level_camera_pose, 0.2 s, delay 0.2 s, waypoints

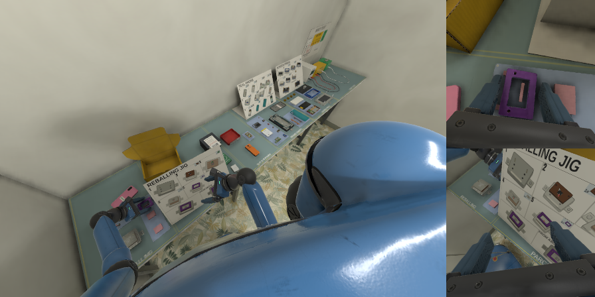R -76 665 256, -73 68 5, 6 0 100, 94. L -453 884 256, 39 75 53, 64 20 -74, 63. Base. Camera 1732, 0 80 60, 100 0 0
R481666314427568505506500600094 L387721314539575553564520426063 B500500500

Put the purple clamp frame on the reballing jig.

L387721314539575553564520426047 B500500499
